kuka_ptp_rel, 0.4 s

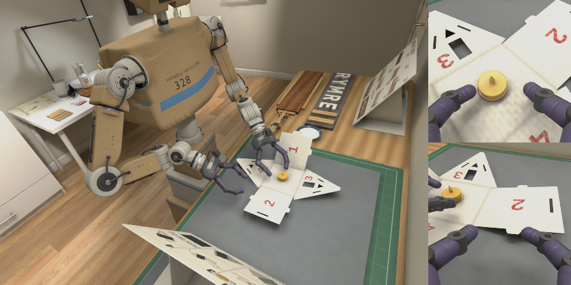R joints 11 47 -75 127 53 -42 110, 393 -209 913, 87 20 -45, 23 -97 -1, 48, tips 0 -32 146, 0 32 146. L joints 22 -3 -50 86 1 -50 108, 469 -79 888, 64 -49 -59, -60 -80 0, 52, tips 0 34 146, 0 -34 146. Torso joints 552. Base. Camera 677 -686 1529, -49 62 -61, 84 52 -14

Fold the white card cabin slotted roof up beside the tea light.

R: PTP_REL {A1 -6.67, A2 2.68, A3 0.85, A4 -3.28, A5 7.00, A6 9.67, A7 1.95}
L: PTP_REL {A1 1.73, A2 -2.66, A3 -0.49, A4 -7.93, A5 2.83, A6 4.42, A7 -0.22}
L: GRIP(52.1)
